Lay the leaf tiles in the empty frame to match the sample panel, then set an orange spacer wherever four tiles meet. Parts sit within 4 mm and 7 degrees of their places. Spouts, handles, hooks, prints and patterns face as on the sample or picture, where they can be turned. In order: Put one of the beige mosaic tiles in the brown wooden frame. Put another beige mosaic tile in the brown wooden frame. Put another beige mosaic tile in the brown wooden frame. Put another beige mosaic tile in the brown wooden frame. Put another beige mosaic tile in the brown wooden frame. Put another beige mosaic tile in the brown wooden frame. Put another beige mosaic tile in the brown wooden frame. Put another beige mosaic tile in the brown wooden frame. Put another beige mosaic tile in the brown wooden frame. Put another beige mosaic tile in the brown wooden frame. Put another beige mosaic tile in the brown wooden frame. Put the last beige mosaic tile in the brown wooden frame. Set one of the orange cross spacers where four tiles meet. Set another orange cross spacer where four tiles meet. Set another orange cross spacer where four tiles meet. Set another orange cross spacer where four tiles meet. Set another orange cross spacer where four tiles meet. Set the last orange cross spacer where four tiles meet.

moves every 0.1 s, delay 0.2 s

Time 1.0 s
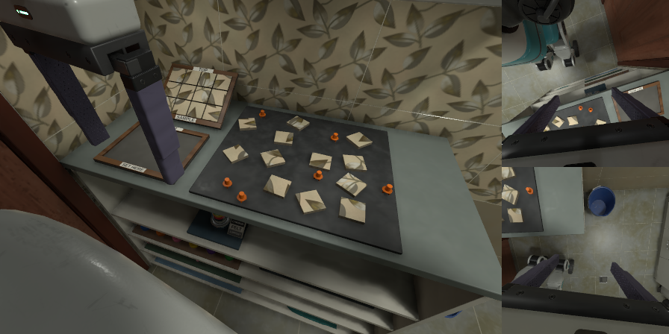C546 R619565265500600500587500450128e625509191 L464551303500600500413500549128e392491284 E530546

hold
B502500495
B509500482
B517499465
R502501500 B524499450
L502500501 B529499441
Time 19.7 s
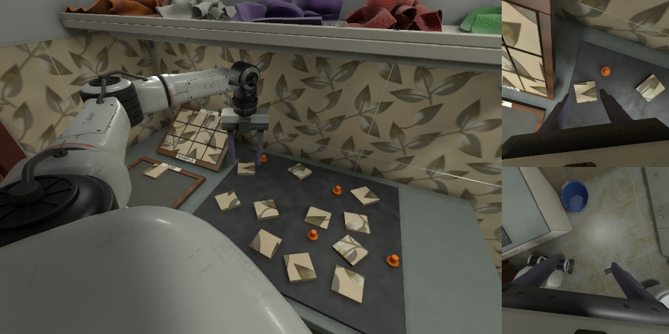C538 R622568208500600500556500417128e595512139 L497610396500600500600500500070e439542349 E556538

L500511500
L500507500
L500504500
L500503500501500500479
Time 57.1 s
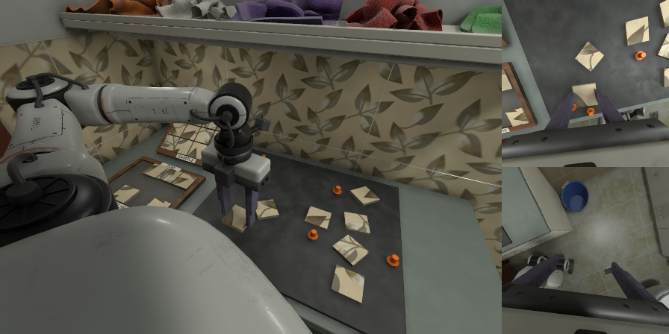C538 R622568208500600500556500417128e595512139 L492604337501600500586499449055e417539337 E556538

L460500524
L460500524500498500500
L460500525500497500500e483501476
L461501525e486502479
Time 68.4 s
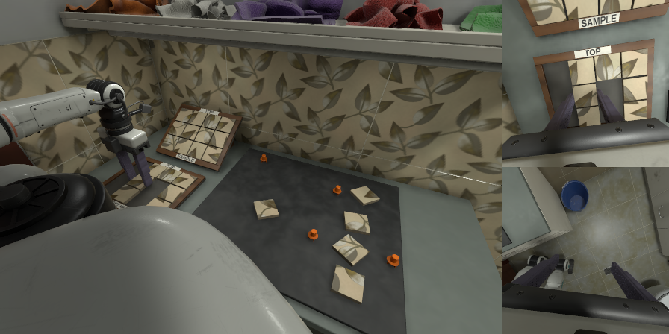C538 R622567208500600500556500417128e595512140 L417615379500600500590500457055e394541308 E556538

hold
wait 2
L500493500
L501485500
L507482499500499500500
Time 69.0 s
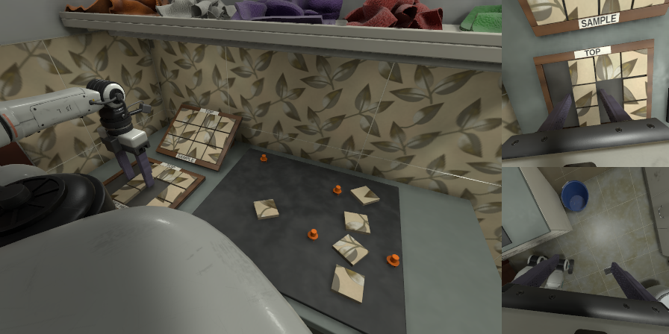C538 R622567208500600500556500417128e595512140 L417615379500600500590500457070e394541308 E556538

L515484498500498500500
L529489498500496500500e503500508
L541494497500494500500e507502514
L548497496500493500500e509501518
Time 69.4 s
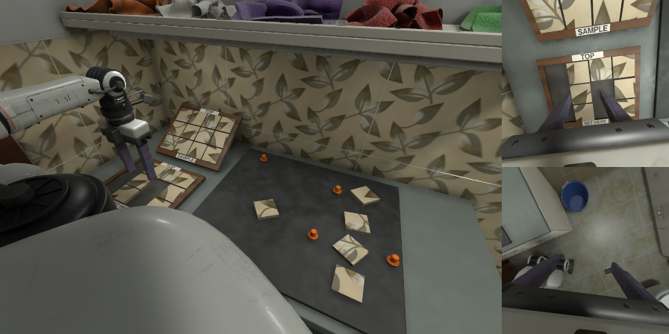C538 R622567209500600500556500417128e595512140 L422608379500600500591500460070e394539309 E556538

L550499496499493500500e512501521
L551500496500493500500e514501523
L552500495500493499500
L551500495500493499500
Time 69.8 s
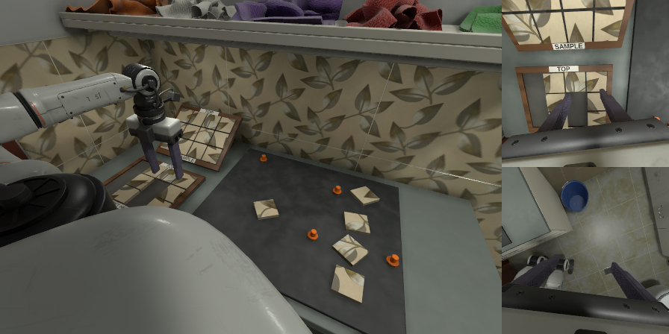C538 R622568208500600500556500417128e595512140 L444607377499600500595501469070e398540316 E556538

L551500496500493500500
L552500496500493500500
L552501495500493499500
L551500495500493499500
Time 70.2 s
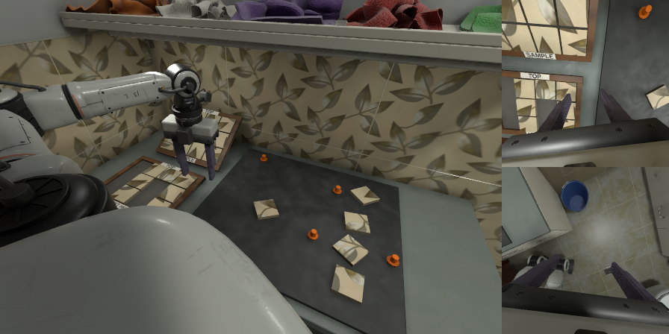C538 R622567208500600500556500417128e595512140 L467606375499600500598501480070e406539328 E556538

L551500496500493499500
L551500496500493499500
L551500496500493500500
L551500495500494500500
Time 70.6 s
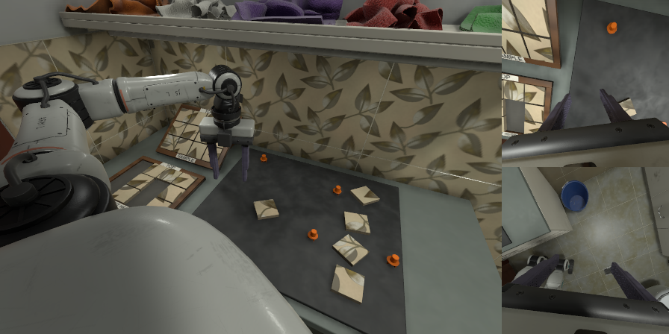C538 R622567209500600500556500417128e595512140 L490607373500600500600500491070e420540340 E556538

L552500495500494499500e541498518
L551500496500493499500e543497515
L551500496501493499500e545499513
L551500496501493500500e546500509
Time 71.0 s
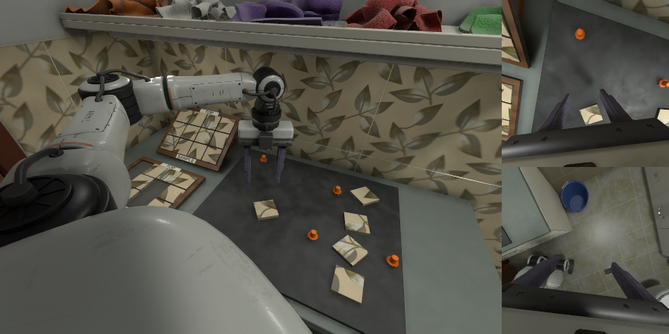C538 R622568209500600500556500417128e595512139 L513607371500600499600500501070e439541349 E556538

L551499496500493500500e548500505
L552499495500493499500e548500502
L552500495501493499500e548500499
L551500496501493499500e549500495
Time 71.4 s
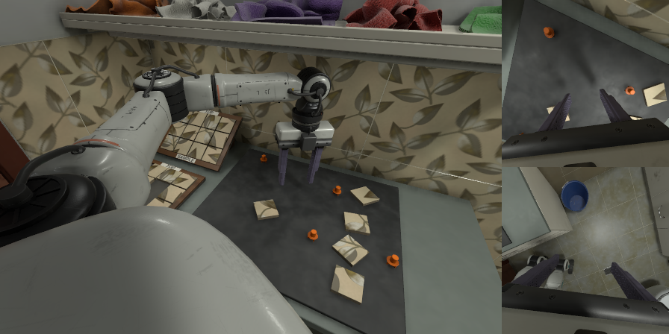C538 R622568208500600500556500417128e595512139 L536607370499600499599501512070e460540353 E556538

L551500496500494499500e550500491
L551501496500494499500e552500487
L551502496501493500500e553500481
L549503496501493500500
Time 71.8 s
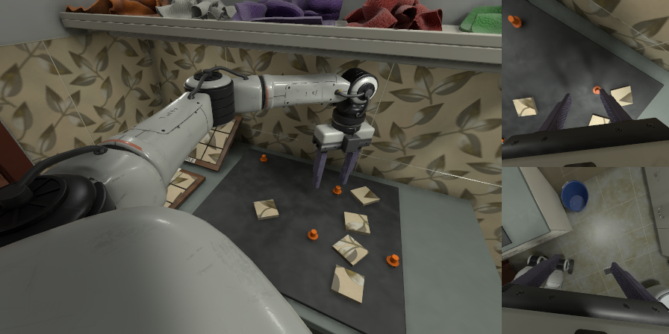C538 R622568208500600500556500417128e595512139 L559607368500600499597501522070e483540351 E556538

L545504496501494499500
L532506498501496499500
L519506499501498499500
L508504501
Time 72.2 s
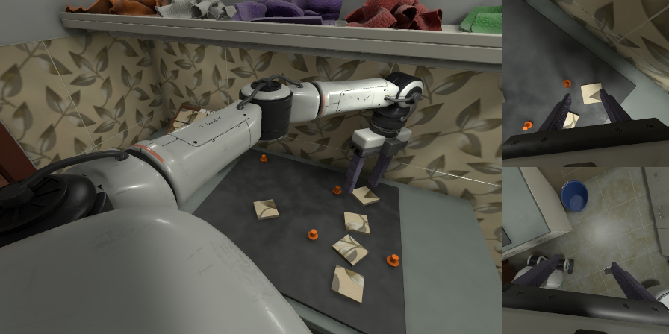C538 R622568209500600500556500417128e595512140 L579608366499600499595501532070e508540340 E556538

L502501501
hold
hold
L500506500
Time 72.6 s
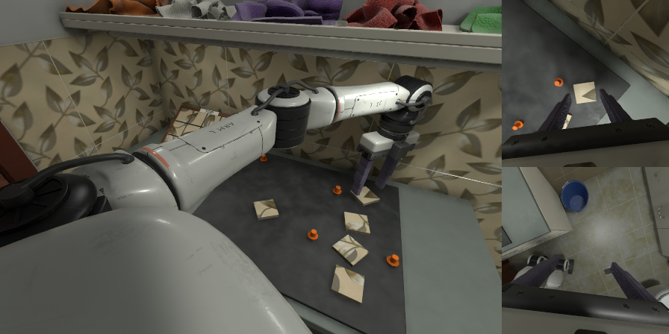C538 R622568209500600500556500417128e595512139 L583610365500600500594500533070e514541335 E556538

L500512500
L499512500
L500509500
L500506500
